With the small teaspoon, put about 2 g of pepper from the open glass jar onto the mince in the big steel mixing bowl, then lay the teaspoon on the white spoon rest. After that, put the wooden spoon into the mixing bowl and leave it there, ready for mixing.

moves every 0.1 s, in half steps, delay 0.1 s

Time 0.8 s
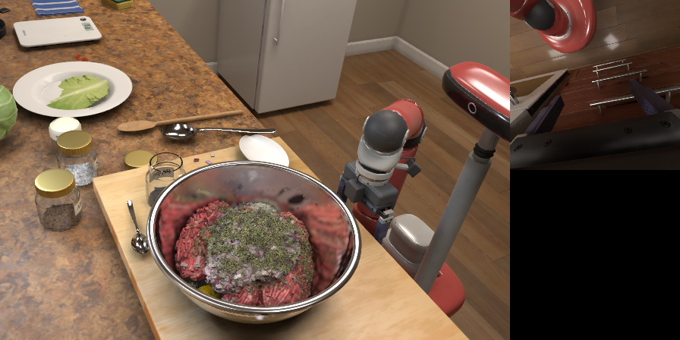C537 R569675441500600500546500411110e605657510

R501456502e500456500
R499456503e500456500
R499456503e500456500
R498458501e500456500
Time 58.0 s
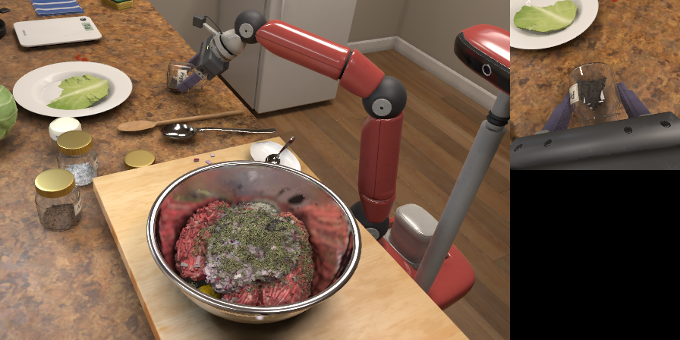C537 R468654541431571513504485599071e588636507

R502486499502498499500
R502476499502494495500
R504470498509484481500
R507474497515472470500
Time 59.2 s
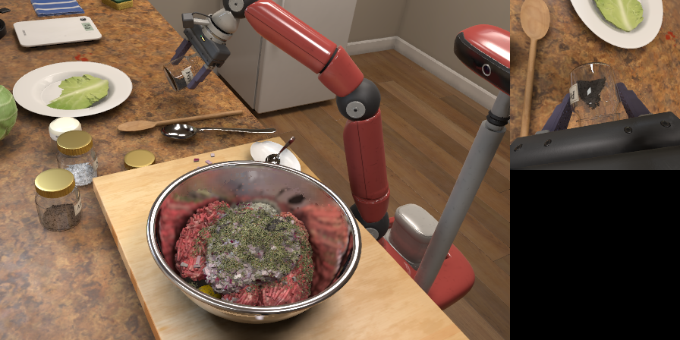C537 R469645529446584503439459567071e573639508

R503486446523448503500
R504488444522448506500
R502488438520448507500
R503488436520446507500
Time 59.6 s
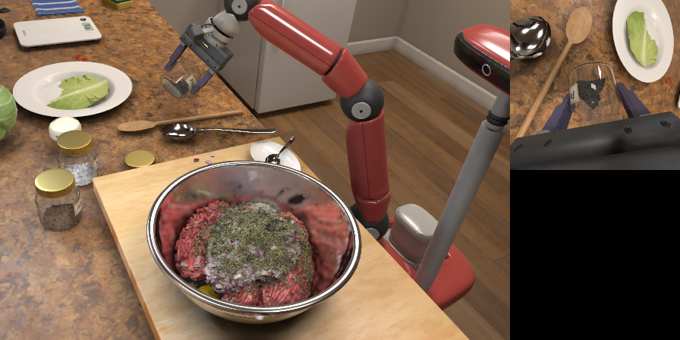C537 R469643517444583496421449533071e575639507

R503488436521446508500
R504490433521448508500
R504490433519448509500
R504490433519448509500
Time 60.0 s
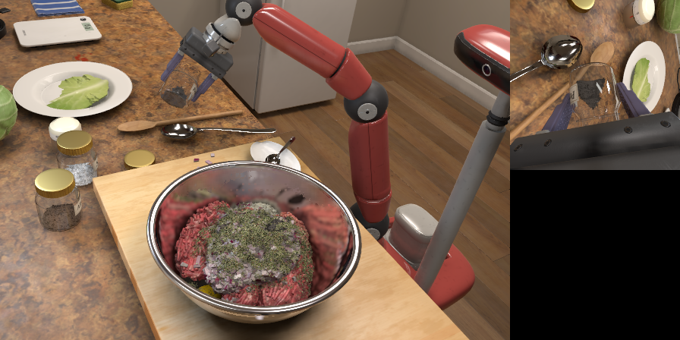C537 R470641503443581487419442493071e577638505

R505490435519448509500
R504490433520448511500
R503492431519448514500
R503492431517448514500
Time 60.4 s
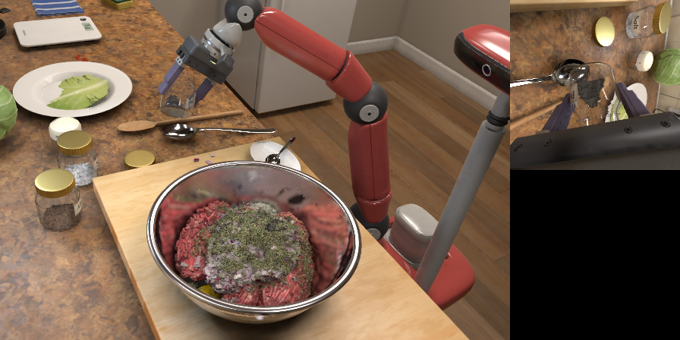C537 R470639489444580477433441456071e577638504

R506492432518448516500
R504494433518448516500
R505494430517448519500
R503494431517450519500
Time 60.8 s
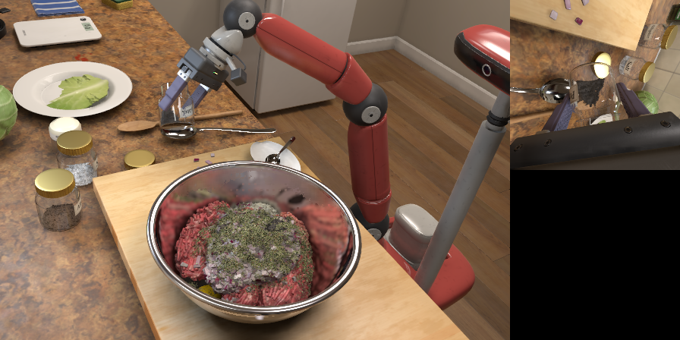C537 R471638474446577467462442428071e576639503

R505494430517450519500
R505494430517448519500
R506494432515448520500
R505496435515450520500
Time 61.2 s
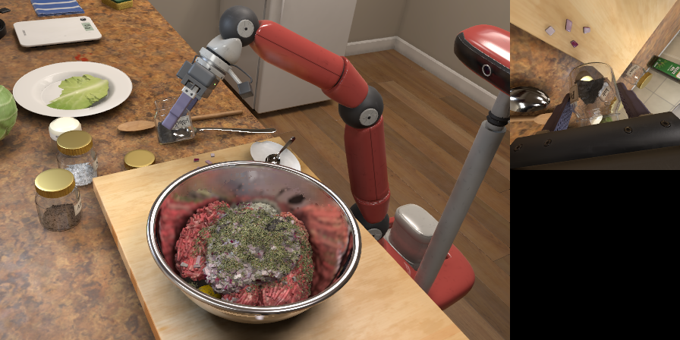C537 R471637459450575457499450414071e573639501

R505496437515452520500
R505498441515454520500
R505498450513460520500
R505498456511464519500
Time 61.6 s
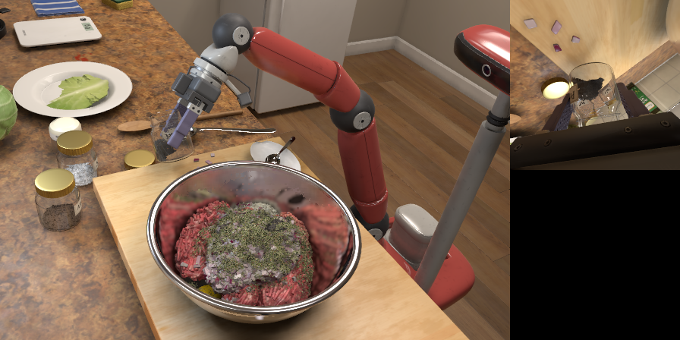C537 R472637446455573449535462414071e569641499

R504498459510466518500
R504498459510466518500
R502500460508466518500
R503500462508468518500
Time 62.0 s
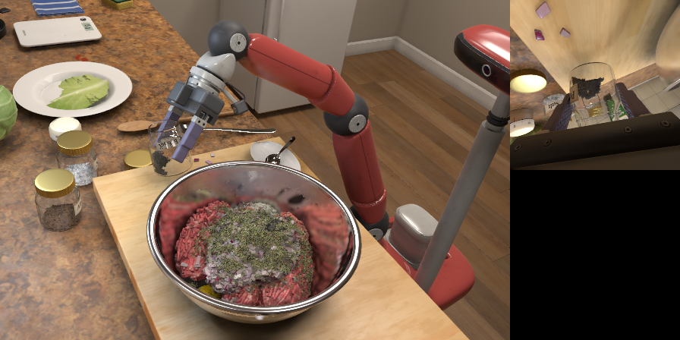C537 R472637437459572444559474424071e565642497

R504500463508468518500
R506500463509468520500
R506500463509468520500
R504502463508468518500
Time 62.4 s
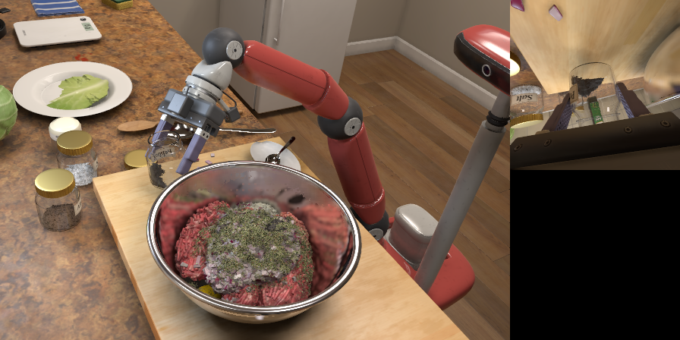C537 R473638429463570439578488439071e562644495

R503510471506472515500
R501518478506480513500
R502522490501490508500
R504522498
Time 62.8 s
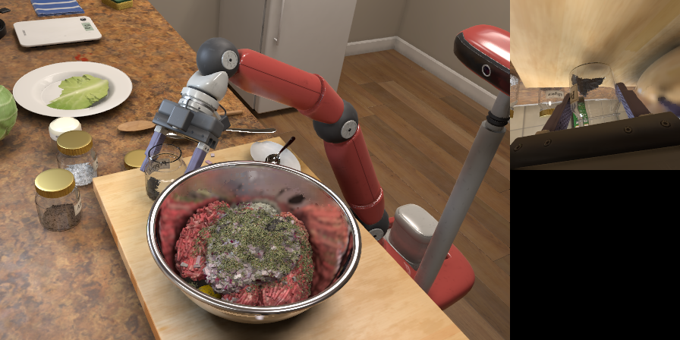C537 R473640423467570437588499452071e559645493

R502512504500500500500
hold
hold
hold
